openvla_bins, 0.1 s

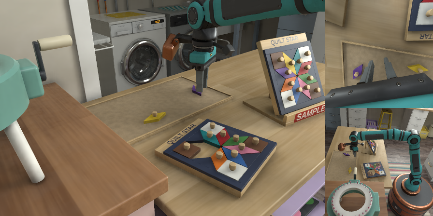R 129 -71 863, 3 89 46, -47 41 -78, 29. Base. Camera 418, -3 -89 -46

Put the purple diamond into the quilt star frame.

128 120 145 128 115 122 66 128 128 128
